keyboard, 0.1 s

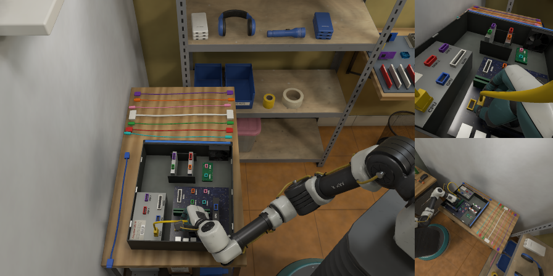R -90 1159 481, -48 88 0, 2 1 100, 6, tips 15 32 124, 16 60 125, 7 45 63, -11 42 56, -22 42 51. Base. Camera 1215, 0 81 59, 100 0 0

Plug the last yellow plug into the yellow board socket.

> a10 f2 w1 x6
